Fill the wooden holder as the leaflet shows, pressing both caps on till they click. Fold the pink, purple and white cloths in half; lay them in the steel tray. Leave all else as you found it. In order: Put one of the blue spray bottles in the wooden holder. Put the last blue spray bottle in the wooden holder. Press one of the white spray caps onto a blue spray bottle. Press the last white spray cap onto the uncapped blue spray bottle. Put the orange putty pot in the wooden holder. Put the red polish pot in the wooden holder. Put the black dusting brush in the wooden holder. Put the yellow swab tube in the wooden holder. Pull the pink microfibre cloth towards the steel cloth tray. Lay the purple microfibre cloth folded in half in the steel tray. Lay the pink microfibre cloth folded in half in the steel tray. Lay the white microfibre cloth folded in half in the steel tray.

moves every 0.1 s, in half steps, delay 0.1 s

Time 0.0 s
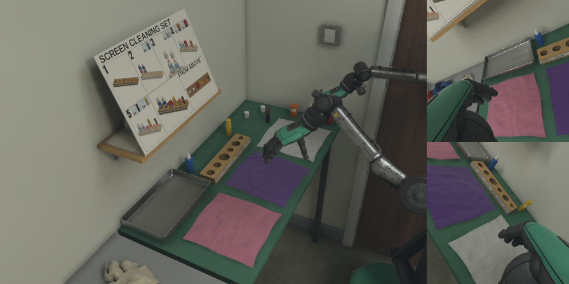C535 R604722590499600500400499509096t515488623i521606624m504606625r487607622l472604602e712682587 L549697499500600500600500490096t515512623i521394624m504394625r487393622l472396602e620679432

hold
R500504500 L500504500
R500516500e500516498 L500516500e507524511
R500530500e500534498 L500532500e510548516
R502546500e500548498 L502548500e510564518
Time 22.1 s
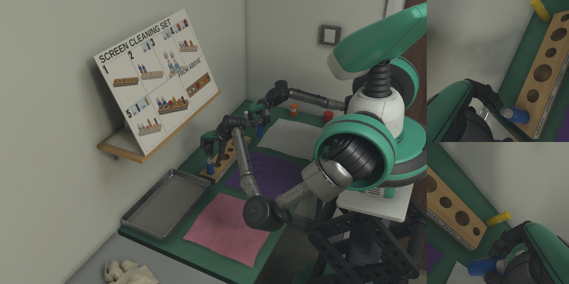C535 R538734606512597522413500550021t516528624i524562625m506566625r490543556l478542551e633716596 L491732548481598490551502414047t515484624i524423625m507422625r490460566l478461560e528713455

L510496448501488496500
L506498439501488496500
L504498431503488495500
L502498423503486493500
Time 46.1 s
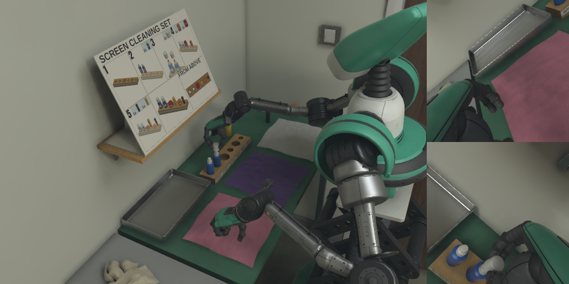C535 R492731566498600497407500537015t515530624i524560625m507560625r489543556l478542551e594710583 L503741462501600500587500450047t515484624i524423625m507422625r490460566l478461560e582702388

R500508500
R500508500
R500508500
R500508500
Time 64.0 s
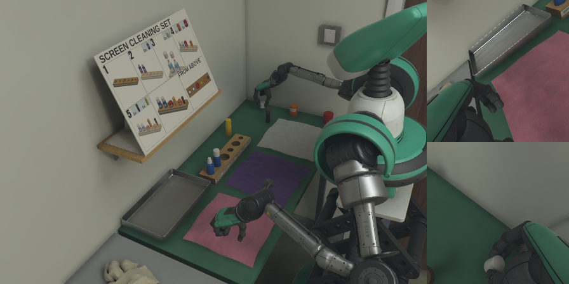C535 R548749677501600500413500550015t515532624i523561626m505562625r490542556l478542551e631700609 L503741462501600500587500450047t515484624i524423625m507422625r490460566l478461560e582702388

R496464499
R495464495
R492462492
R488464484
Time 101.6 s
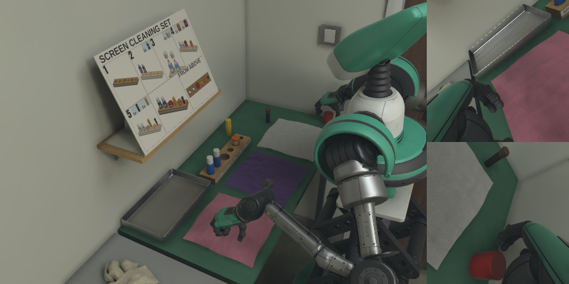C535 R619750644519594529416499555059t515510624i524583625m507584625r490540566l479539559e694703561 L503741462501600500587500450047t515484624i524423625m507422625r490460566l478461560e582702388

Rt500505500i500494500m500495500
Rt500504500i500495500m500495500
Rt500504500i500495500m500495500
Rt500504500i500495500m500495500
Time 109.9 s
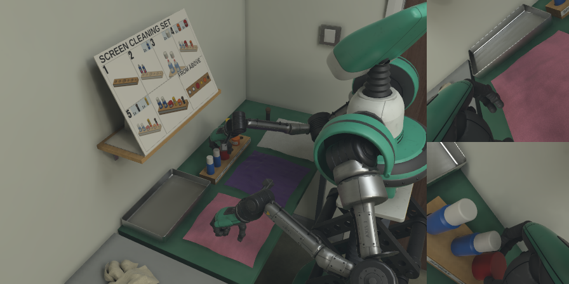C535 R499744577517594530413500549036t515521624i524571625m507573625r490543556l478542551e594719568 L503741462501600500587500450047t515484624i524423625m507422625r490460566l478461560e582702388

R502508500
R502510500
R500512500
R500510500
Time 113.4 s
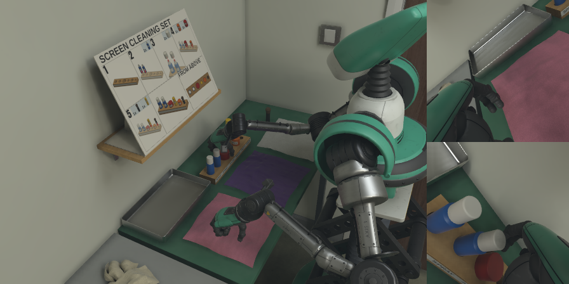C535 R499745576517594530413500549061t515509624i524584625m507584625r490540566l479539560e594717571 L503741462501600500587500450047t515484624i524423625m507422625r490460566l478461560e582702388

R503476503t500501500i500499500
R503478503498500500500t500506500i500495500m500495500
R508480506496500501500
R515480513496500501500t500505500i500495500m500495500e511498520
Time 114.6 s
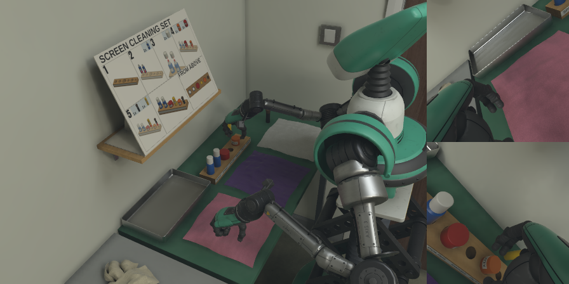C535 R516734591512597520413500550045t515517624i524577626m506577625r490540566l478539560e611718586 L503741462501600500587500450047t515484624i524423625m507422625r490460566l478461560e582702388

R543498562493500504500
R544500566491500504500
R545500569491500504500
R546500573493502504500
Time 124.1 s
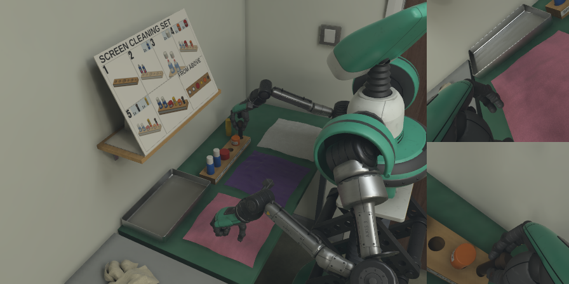C535 R518740610499600501413499550011t515534625i524558625m506562626r490543556l478542551e620719589 L503741462501600500587500450047t515484624i524423625m507422625r490460566l478461560e582702388

R502508500502500500500
R500508500502500500500
R500508500m499488495
R500506500
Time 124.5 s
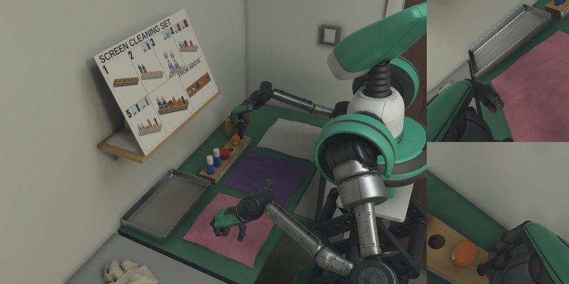C535 R518742610500600502413499550011t515534625i524558625m507562626r490543556l478542551e621720589 L503741462501600500587500450047t515484624i524423625m507422625r490460566l478461560e582702388

R500508500
R500510500
R502510500
R502508500
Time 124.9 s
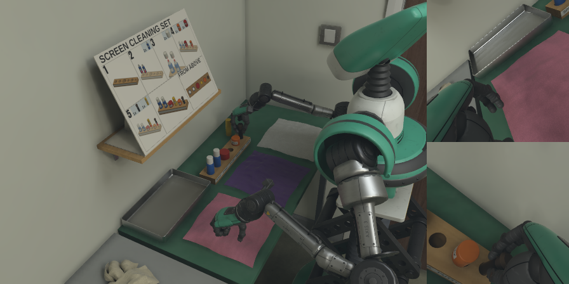C535 R518744610500600502413499550011t515534625i524558625m506562626r490543555l478542551e621720589 L503741462501600500587500450047t515484624i524423625m507422625r490460566l478461560e582702388

R500508500
R500510500
R500510500
R500510500
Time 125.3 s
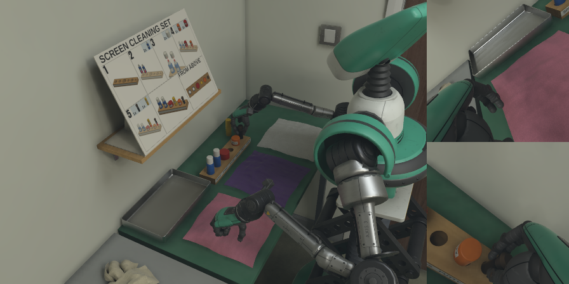C535 R518746610500600502413499550011t515534625i524558625m506562626r490543555l478542551e622721588 L503741462501600500587500450047t515484624i524423625m507422625r490460566l478461560e582702388

R500510500
R502510500t501518494
R502510500
R500508500
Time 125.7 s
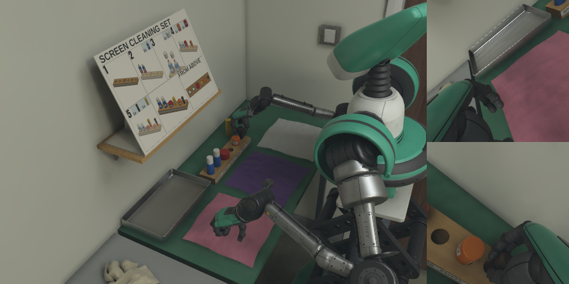C535 R518747610500600502413499550011t515534625i524558625m506562626r490543555l478542551e622721588 L503741462501600500587500450047t515484624i524423625m507422625r490460566l478461560e582702388

R500500500500500500500
hold
hold
hold
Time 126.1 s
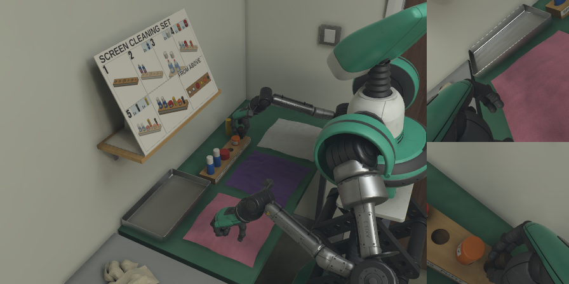C535 R518747610499600502413498550011t515534625i524558625m506562626r490543555l478542551e622721588 L503741462501600500587500450047t515484624i524423625m507422625r490460566l478461560e582702388

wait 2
Rm500489495
Rt501509498i499497499m500495498
R500500500500500498500t500499500i500501500m499500500
Rm500501500
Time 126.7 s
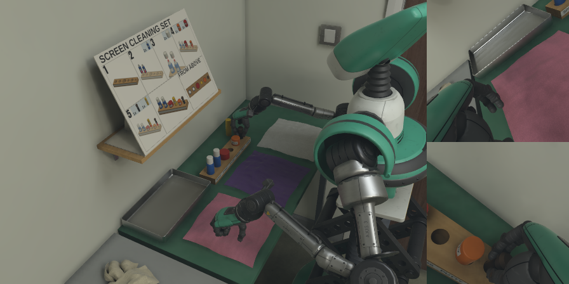C535 R518747610500600502413499550012t515533625i524558625m506562626r490543555l478542551e622721588 L503741462501600500587500450047t515484624i524423625m507422625r490460566l478461560e582702388

Rt500499500i500502500m500502500
Rt500499500i500502500m500502500
Rt500497500i500504500m500503500
Rt500491499i500509500m500508499r500499502l500499501
Rt500487499i500514500m500512499r500498506l501498505
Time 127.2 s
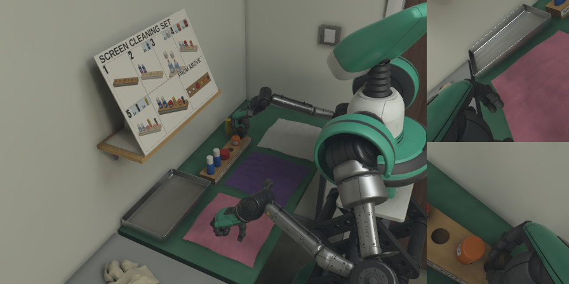C535 R518747610500600502413499550019t515530625i524562625m506566626r490543556l478542551e622721588 L503741462501600500587500450047t515484624i524423625m507422625r490460566l478461560e582702388

Rt500487499i500514500m500512499r500499505l500498504
Rm500507500r500499507l501498506
Rm500502500
Rr500499504l501500504
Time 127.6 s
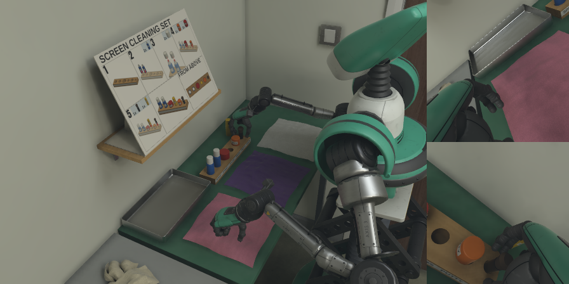C535 R518747610500600502413499550046t515517624i524577625m506578625r490541563l478539557e622721588 L503741462501600500587500450047t515484624i524423625m507422625r490460566l478461560e582702388

Rr500500502l500500502
hold
Rr500500501
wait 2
R500490500
R500482500
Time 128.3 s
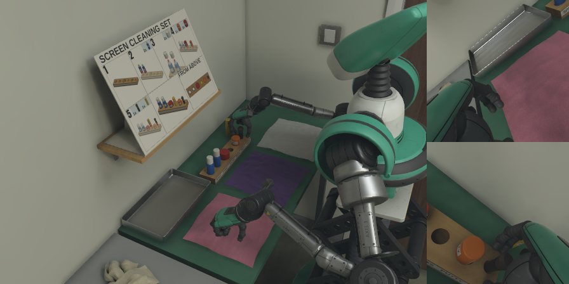C535 R518747610500600502413499550047t515516624i524577625m506578625r490540566l478539559e622721588 L503741462501600500587500450047t515484624i524423625m507422625r490460566l478461560e582702388

R500472502
R500470502498500500500
R500466500
R500466500498500500500
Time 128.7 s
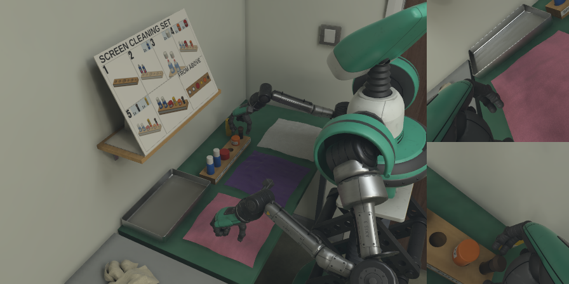C535 R518743610500600501413499550047t515516624i524577625m506578625r490540566l478539559e621720589 L503741462501600500587500450047t515484624i524423625m507422625r490460566l478461560e582702388

R499468502
R496470507
R486472520
R479476532
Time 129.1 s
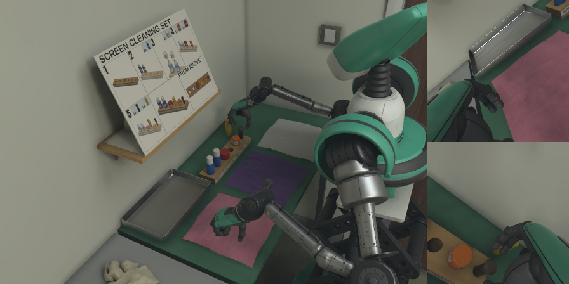C535 R518736611500600501413500550047t515516624i524577625m506578625r490540566l478539559e618718591 L503741462501600500587500450047t515484624i524423625m507422625r490460566l478461560e582702388

R474484539
R472492539
R471498542
R470500540
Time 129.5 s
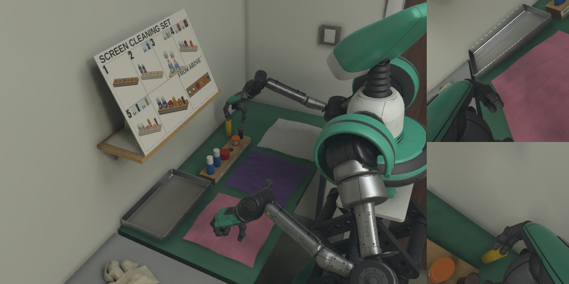C535 R513733618500600500413500550047t515516624i524577625m506578625r490540566l478539559e613715592 L503741462501600500587500450047t515484624i524423625m507422625r490460566l478461560e582702388

R474504537
R478504530
R485506522
R491506514500500502500
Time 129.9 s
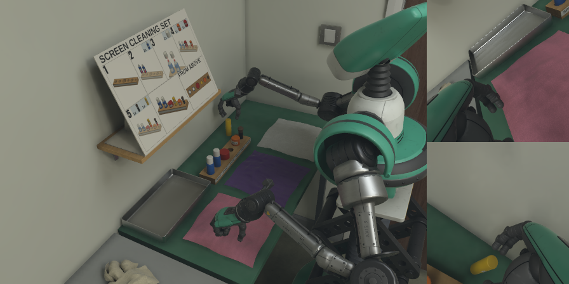C535 R507733626500600500413500550047t515516624i524577625m506578625r490540566l478539559e607711593 L503741462501600500587500450047t515484624i524423625m507422625r490460566l478461560e582702388

R496510509
R497510505
R499508502
hold
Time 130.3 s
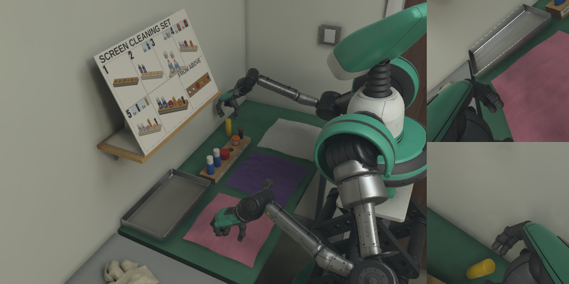C535 R506735628500600500413500550047t515516624i524577625m506578625r490540566l478539559e606710593 L503741462501600500587500450047t515484624i524423625m507422625r490460566l478461560e582702388

hold
hold
R500504500
R500508500
R500514500
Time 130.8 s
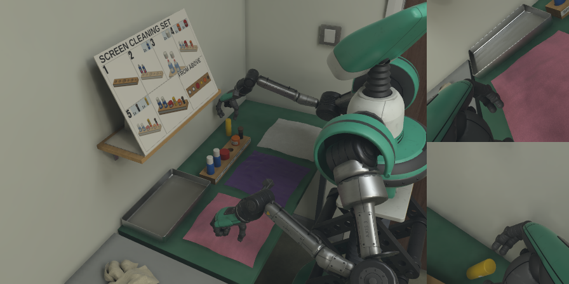C535 R506736628500600500413499550047t515516624i524577625m506578625r490540566l478539559e606711593 L503741462501600500587500450047t515484624i524423625m507422625r490460566l478461560e582702388

R500518500
R500520500
R500520500
R500520500
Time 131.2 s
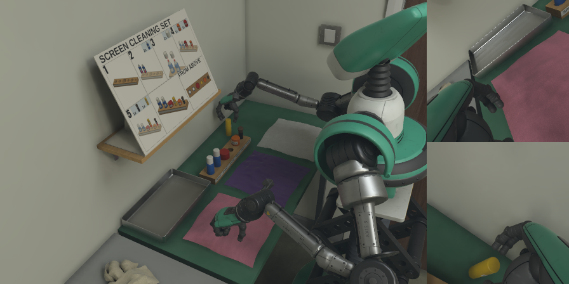C535 R506740628500600500413500550047t515516624i524577625m506578625r490540566l478539559e607712592 L503741462501600500587500450047t515484624i524423625m507422625r490460566l478461560e582702388

R500520498498500499500
R500516500
R500510500500500500500
R500506500
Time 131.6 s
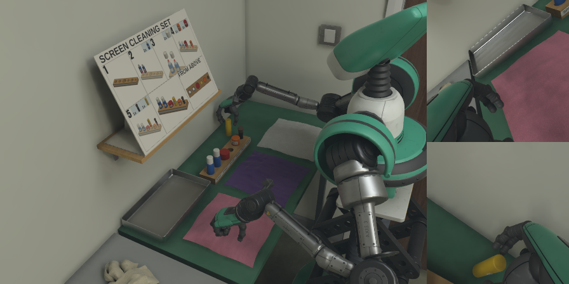C535 R506744628500600499413501550047t515516624i524577625m506578625r490540566l478539559e607712592 L503741462501600500587500450047t515484624i524423625m507422625r490460566l478461560e582702388

hold
hold
Rt500503500i500497500m500497500
Rt500505500i500495500m500495500
Ri500495500
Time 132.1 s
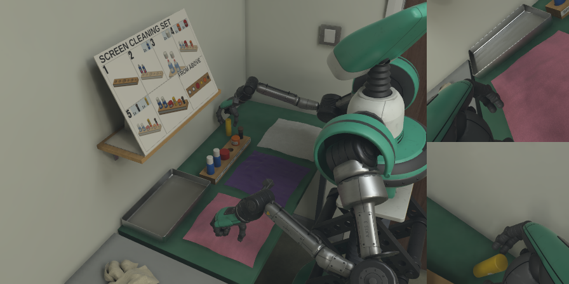C535 R506744628500600500413500550044t515517624i524576625m506576625r490540566l478539559e607712592 L503741462501600500587500450047t515484624i524423625m507422625r490460566l478461560e582702388

Rt500504500i500495500m500495500
Rt500503500i500495500m500495500
Rt500503500i500495500m500495500
Rt500503500i500495500m500495500
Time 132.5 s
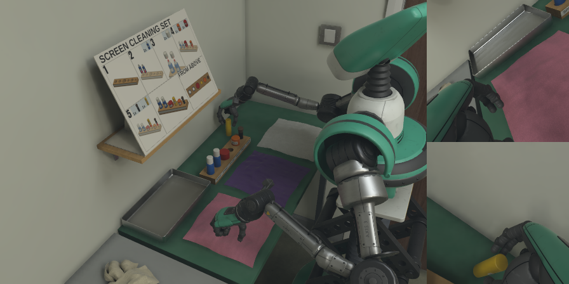C535 R506744628500600500413500550034t515521624i524570625m506571625r490540566l478539559e607712592 L503741462501600500587500450047t515484624i524423625m507422625r490460566l478461560e582702388

Rt500503500i500495500m500495500
Rt500504500i500495500m500495500
Rt500504500i500495500m500495500
Rt500504500i500495500m500495500
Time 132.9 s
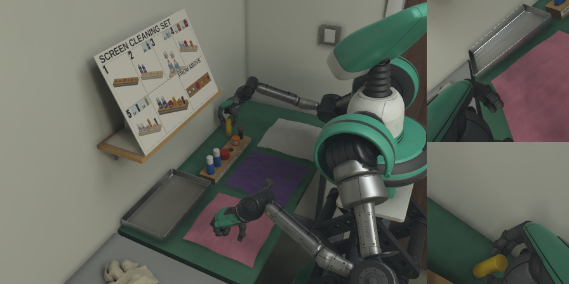C535 R506744628500600500413500550023t515525624i524563625m506564625r490540566l478539559e607712592 L503741462501600500587500450047t515484624i524423625m507422625r490460566l478461560e582702388

Rt500504500i500495500m500495500
Rt500499500m501500500
Rt500506499i499497499m500498499r500500499
Rt501514496i498495497m500495497r500500497l501501498
